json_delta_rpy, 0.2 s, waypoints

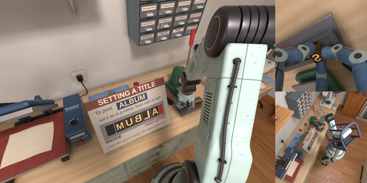R 341 -291 920, -1 -17 -99, 87 48 -10, 14, tips 0 -18 146, 8 5 143, -15 9 146. Base. Head -25 47. Camera 40 176 1570, 61 -29 -74, -42 -91 0

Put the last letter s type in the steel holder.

{"arm": {"position": {"x": -0.4, "y": -0.9, "z": -6.0}, "rotation": {"roll": 0.0, "pitch": 0.0, "yaw": 0.2}, "grip": 0.00, "thumb": {"thumb_x": 0.0, "thumb_y": 9.1, "thumb_z": -4.0}, "index": {"index_x": -0.5, "index_y": -0.7, "index_z": -0.3}, "middle": {"middle_x": 7.2, "middle_y": -11.1, "middle_z": -5.2}}}
